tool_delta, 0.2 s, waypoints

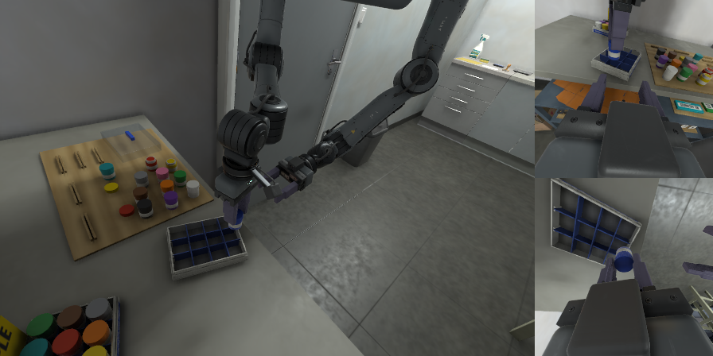R -12 429 386, 0 100 1, 53 0 85, 33. L 70 449 497, -74 21 -64, -66 0 76, 60. Base. Camera 527, 9 63 77, 99 -14 0

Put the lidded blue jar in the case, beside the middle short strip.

R496452508501499487467 L500500500501499500500 B500500500
